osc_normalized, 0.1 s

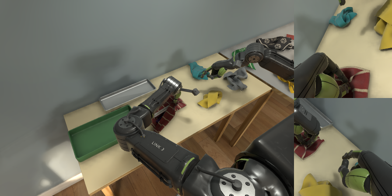R 466 -228 910, -4 14 -99, 97 26 -1, 0, tips 33 78 95, 29 110 121, 5 40 64, -10 38 59, -22 37 55. L 529 -45 811, 0 0 -100, -67 74 0, 0, tips 15 -38 123, 17 -53 124, 7 -45 63, -10 -42 56, -22 -41 51. Base. Camera 53 390 1515, 59 -32 -74, -50 -87 -2

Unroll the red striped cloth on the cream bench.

[0.000, 0.000, 0.000, 0.000, 0.000, 0.000, 1.00, 0.000, 0.000, 0.000, 0.000, 0.000, 0.000, 0.000, 0.000, 0.000, 0.000, 0.000, 0.000, 0.000, 0.000, 0.000, -0.006, 0.001, 0.013, 0.000, 0.000, 0.000, 1.00, 0.000, 0.000, 0.000, 0.000, 0.000, 0.000, 0.000, 0.000, 0.000, 0.000, 0.000, 0.000, 0.000, 0.000, 0.000, 0.000, 0.000, 0.000]
